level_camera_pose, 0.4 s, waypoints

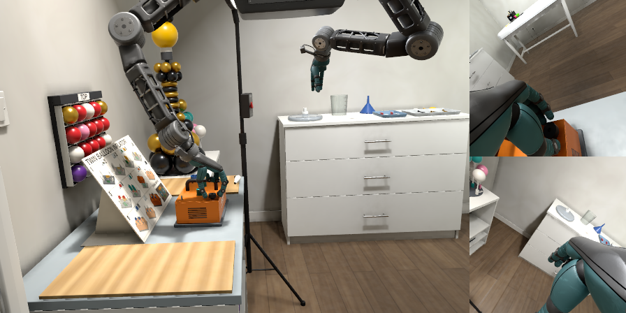R 341 82 1591, 0 100 0, 7 0 100, 96, tips 15 -12 123, 21 106 124, 4 106 125, -13 107 122. L -92 369 1132, -1 100 -1, -95 -1 -30, 32, tips 15 -24 124, 23 -71 125, 7 -71 125, -10 -40 63. Base. Camera 476, -1 22 98, 100 6 0
R585520648500600500507500600096t500500500i500500500m500500500r500500500 L477592533499600499405499470032t500500500i500500500m500500500r500500500 B500500500

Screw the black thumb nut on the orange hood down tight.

L477592533500600499445499416030t500499500i500501500m500502500r500500502
